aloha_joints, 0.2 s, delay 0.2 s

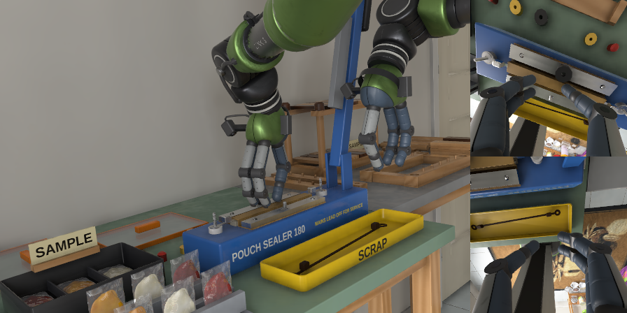R joints -5 -20 107 40 -85 91, 328 -130 132, 0 0 -100, 0 -100 0, 28, tips 0 -23 145, 12 22 146, -12 22 146. L joints -24 5 76 28 -62 120, 460 16 87, -3 12 -99, 26 -96 -12, 40, tips 0 29 145, 12 -28 146, -12 -28 147. Torso joints 830. Base. Camera -113 570 292, 75 -64 -17, -66 -75 -9
[-0.417, 0.086, 1.333, 0.497, -1.087, 2.091, 0.32, 0.000, 0.029, 0.145, 0.012, -0.028, 0.146, -0.012, -0.028, 0.147, -0.079, -0.347, 1.865, 0.701, -1.481, 1.596, 0.22, 0.000, -0.023, 0.145, 0.012, 0.022, 0.146, -0.012, 0.022, 0.146, 0.830, 0.000, 0.000, 0.000]

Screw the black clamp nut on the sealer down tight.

[-0.424, 0.150, 1.242, 0.504, -1.017, 2.138, 0.24, 0.000, 0.021, 0.143, 0.012, -0.022, 0.145, -0.012, -0.021, 0.146, -0.078, -0.346, 1.864, 0.701, -1.481, 1.596, 0.23, 0.000, -0.024, 0.145, 0.012, 0.022, 0.147, -0.012, 0.022, 0.146, 0.830, 0.000, 0.000, 0.000]
